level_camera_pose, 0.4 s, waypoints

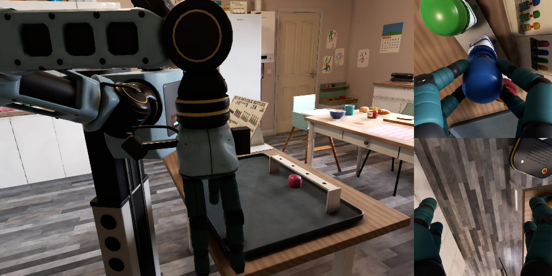R -7 199 275, 0 100 0, -16 0 99, 112, tips 19 -66 131, 19 66 131, -19 66 131, -19 -66 131. L 24 315 1449, -1 100 0, 100 1 -6, 31, tips 19 23 130, 19 -25 130, -19 -25 131, -19 23 131. Base. Camera 492, -1 29 96, 100 5 0
R498550319500600500484500599112t500500500i500500500m500500500r500500500 L506579612499600500600501494031t500500500i500500500m500500500r500500500 B500500500

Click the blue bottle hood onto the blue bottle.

L506585612500600500600500494016t499482494i502531486m502531486r502471487
